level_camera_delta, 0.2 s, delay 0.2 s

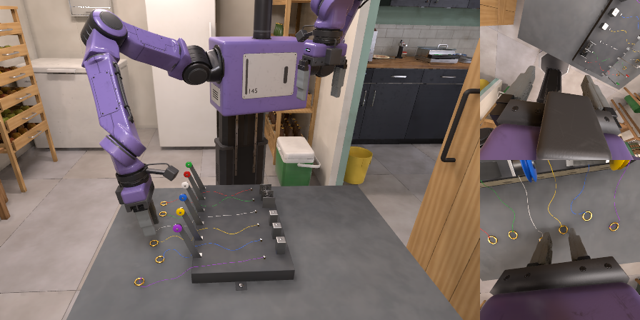R -205 476 587, 19 98 -4, 12 -6 -99, 34. L 209 195 783, 0 100 0, -93 0 -36, 94. Base. Camera 1376, 1 45 89, 100 -2 0

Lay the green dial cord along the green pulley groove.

R504508601507496508500 L500500500500500500500 B500500500
